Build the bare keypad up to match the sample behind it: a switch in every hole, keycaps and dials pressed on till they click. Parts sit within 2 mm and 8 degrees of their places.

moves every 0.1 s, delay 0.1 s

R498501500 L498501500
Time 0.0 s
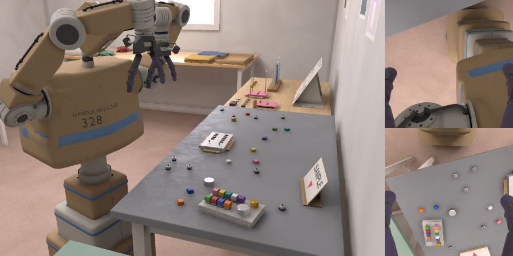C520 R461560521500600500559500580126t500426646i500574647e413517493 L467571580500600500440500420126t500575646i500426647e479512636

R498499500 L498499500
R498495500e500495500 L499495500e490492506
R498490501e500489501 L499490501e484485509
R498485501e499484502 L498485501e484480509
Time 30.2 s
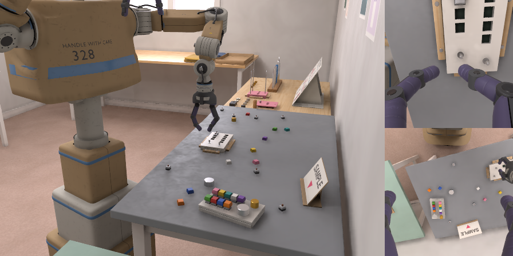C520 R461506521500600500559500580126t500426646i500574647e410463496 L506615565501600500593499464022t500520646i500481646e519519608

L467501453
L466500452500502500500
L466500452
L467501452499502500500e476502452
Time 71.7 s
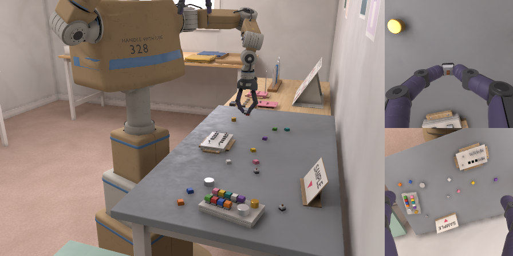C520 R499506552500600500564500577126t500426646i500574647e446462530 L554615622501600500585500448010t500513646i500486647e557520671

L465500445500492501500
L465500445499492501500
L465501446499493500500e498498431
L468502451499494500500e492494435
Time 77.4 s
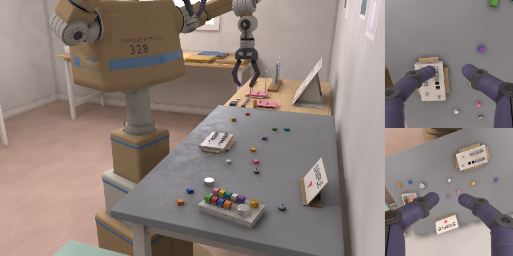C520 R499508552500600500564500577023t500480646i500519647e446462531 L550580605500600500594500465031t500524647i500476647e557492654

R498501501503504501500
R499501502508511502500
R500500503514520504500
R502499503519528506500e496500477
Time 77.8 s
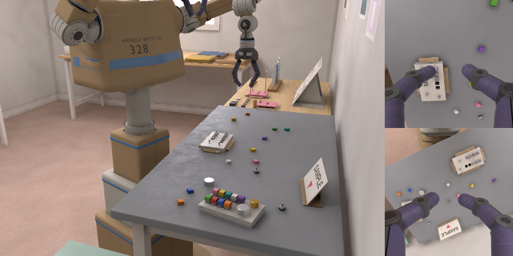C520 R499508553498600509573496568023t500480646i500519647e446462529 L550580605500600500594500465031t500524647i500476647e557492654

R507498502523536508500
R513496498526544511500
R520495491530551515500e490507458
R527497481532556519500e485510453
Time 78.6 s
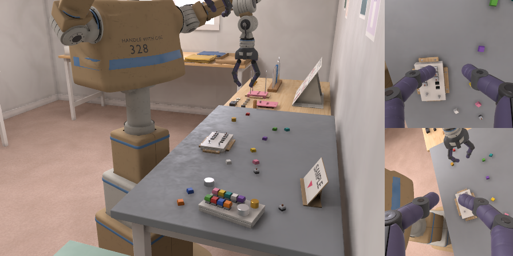C520 R519508539526564572566542438023t500480646i500519647e438470496 L550580605500600500594500465031t500524647i500476647e557492654

R512564409528569538500e467533452
R493580407524567539500e465535459
R471593409521565539500e463536465
R448601414516562539500e461538470
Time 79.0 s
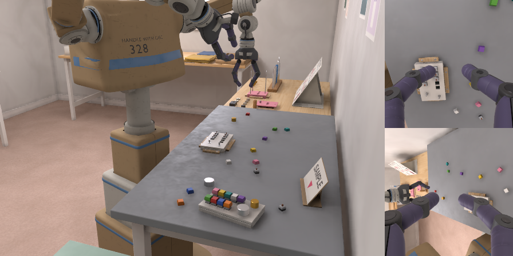C520 R523537500557562554462578450023t500480646i500519647e426485476 L550580605500600500594500465031t500524647i500476647e557492654

R427603423512558540500e461538476
R411598435508553538500e463535483
R401587449503547536500e464532488
R398573462500540534500e469526493
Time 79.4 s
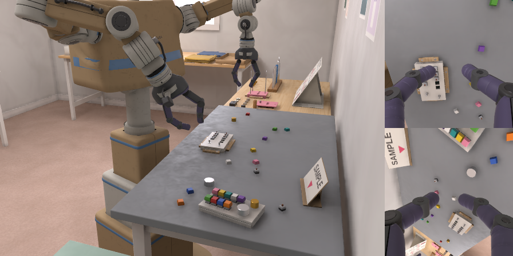C520 R491580468546586521412543519023t500480646i500519647e408501465 L550580604500600500594500465031t500524647i500476647e557493654

R400558472498533531500e471524496
R409543482496527527500e477519499
R424529489496520522500e481513500
R443519493496514517500e487509500
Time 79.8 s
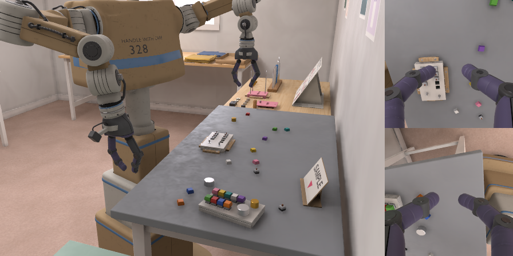C520 R450603456513599504419508558023t500480646i500519647e394512463 L550580604500600500594500465031t500524647i500476647e557493654

R463511496497509511500
R482506499498504506500
hold
hold
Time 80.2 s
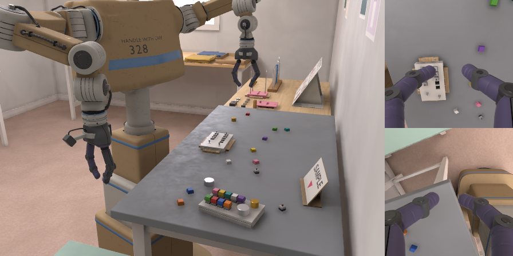C520 R437607454500600500426500567023t500480646i500519647e389514463 L550579604500600500594500465031t500524647i500476647e557493654

R500500501500500500500
hold
B500500502
B500500509
B500500519
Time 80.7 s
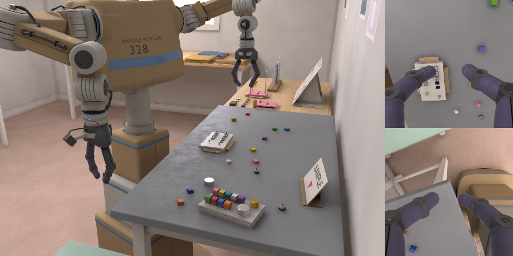C520 R437607454500600500426500567023t500480646i500519647e390514463 L550580605500600500594500465031t500524647i500476647e557492654

B500501528
B499501538
B499500547
B499500555
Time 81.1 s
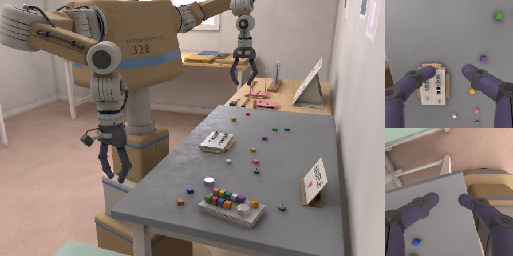C520 R448607455500600500420500561023t500480646i500519647e401514459 L549580614500600500596500473031t500524647i500476647e551492664

B499500561
B499500568
B499500572
B499501579
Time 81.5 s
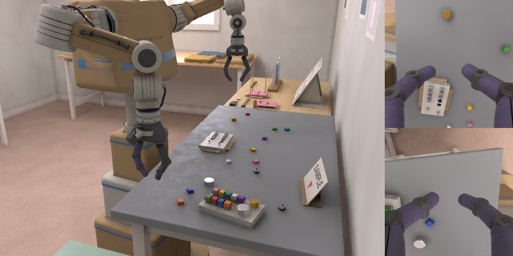C520 R473607459500600500411500545023t500480646i500519647e425514455 L543580633500600500600500490031t500524647i500476647e536493683

B499501579
B499500580
B499500580
B499500578
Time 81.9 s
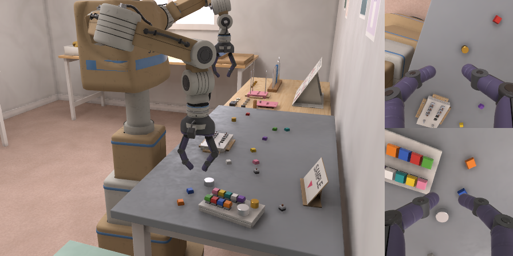C520 R504607471500600500403500523023t500480646i500519647e458514455 L530580657500600500599500515031t500524647i500476647e512493704

B499500577
B499501573
B499501567
B499500563
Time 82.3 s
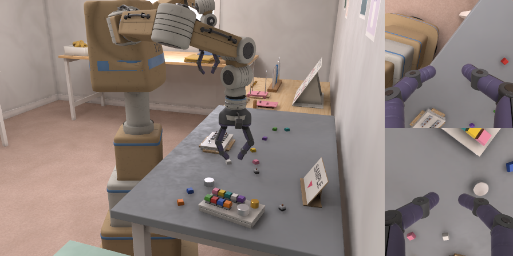C520 R529607489500600500400500500023t500480646i500519647e488514463 L513580676500600500593500536031t500524647i500476647e485493717

B499500554
R499501499 B500500546
B500500538
B500500529
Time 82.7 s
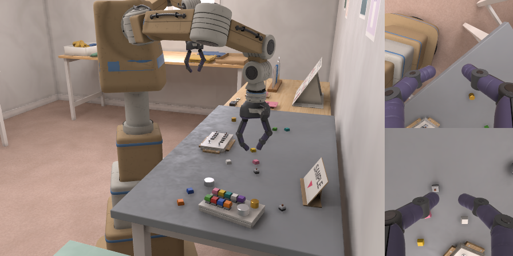C520 R545607505500600500401500483023t500480646i500519647e509514473 L498579687500600500586500551031t500524647i500476647e463493723

B500500517
B500500508
hold
hold
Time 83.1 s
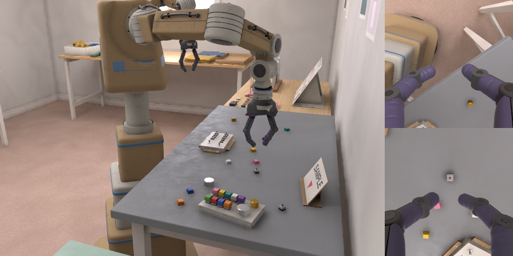C520 R550607512500600500403500477023t500480646i500519647e516514478 L492580690500600500582500557031t500524647i500476647e455493724

R498518500
R497536501
R498542500500499500500
R498540500
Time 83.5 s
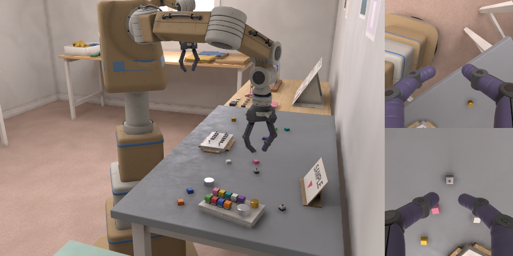C520 R550614512499600500403499477023t500480646i500519647e518518479 L492580690500600500582500557031t500524647i500476647e455493724

R497534500
R498525500
R499518500
R499511501
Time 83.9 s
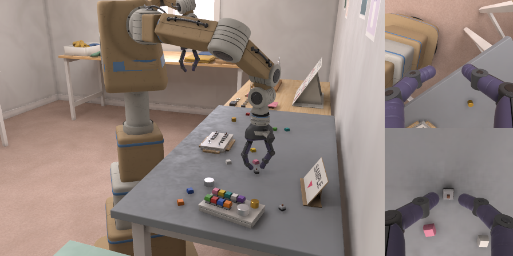C520 R549629512499600500403499477023t500480646i500519647e520525482 L492580690500600500583500557031t500524647i500476647e455492724

R499506500
hold
hold
R499500500t500505500i500495500
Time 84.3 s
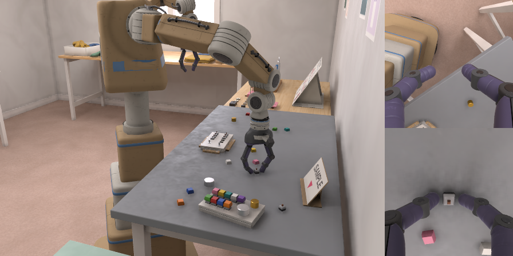C520 R549631512500600500403500477023t500480646i500519646e520526483 L492580690500600500582500557031t500524647i500476647e455492724

R499499500500499500500
R499499500t500505500i500495500
R499499500t500505500i500495500
Rt500505500i500495500
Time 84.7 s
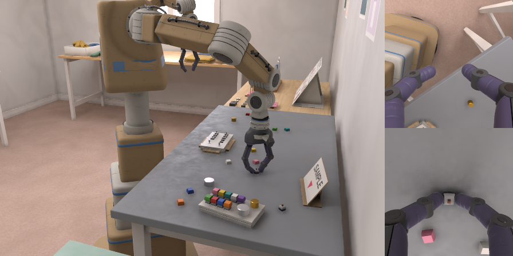C520 R549631512500600500403500476013t500485646i500515647e520526483 L492580690500600500583500557031t500524647i500476647e455493724

Rt500501499i500498499
Rt500502498i500494497
R499500500
R499495500t500505499i500494498
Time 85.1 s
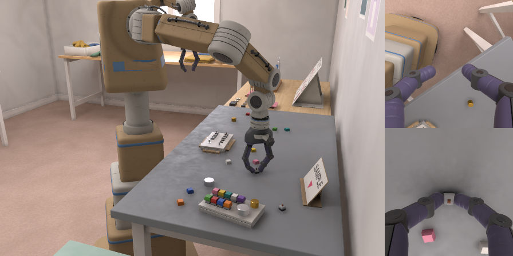C520 R549630512500600500403500476011t500486646i500513646e520526483 L492580690500600500583500557031t500524647i500476647e455492724

R498488501
R496477507500502500500
R493471516500505500500
R489475528500508500500e508487508
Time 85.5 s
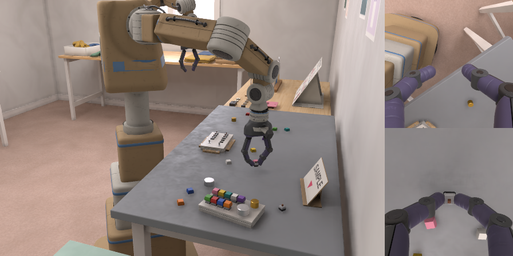C520 R548623514500600500402500478010t500487646i500514647e519523481 L492579690500600500582500557031t500524647i500476647e455493724

R485482538500511500500
R483488544500512501500
R481491550500513501500
R479496552500514501500
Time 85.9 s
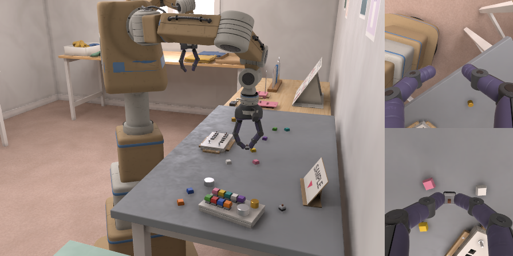C520 R542615531500600500400500494010t500487646i500514647e523519486 L492579690500600500582500557031t500524647i500476647e455493724

R479499551500515500500
R480500552500515500500
R481501551500514500500e516503549
R481502547501513501500
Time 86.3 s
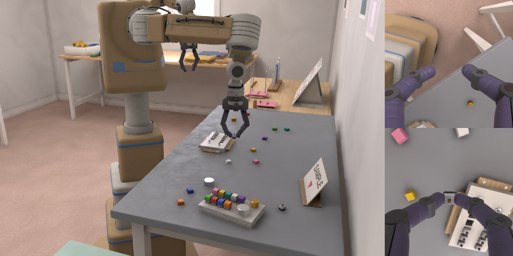C520 R533614554501600500401501516010t500487646i500514647e532521504 L492580690500600500583500557031t500524647i500476647e455493724

R483503540501512501500e507500542
R487504532501510500500e504497536
R491505523500507500500e502500527
R494505514500504500500
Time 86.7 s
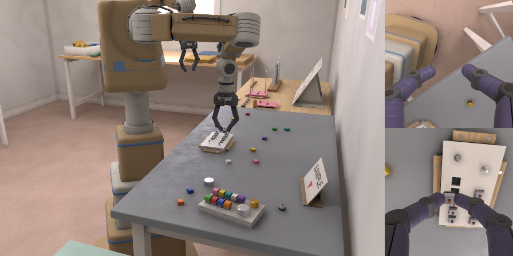C520 R527616570500600500405500531010t500487646i500514647e535521523 L492579691500600500583500556031t500524647i500476647e455492724

R496503508501502500500
hold
hold
R499501499
hold
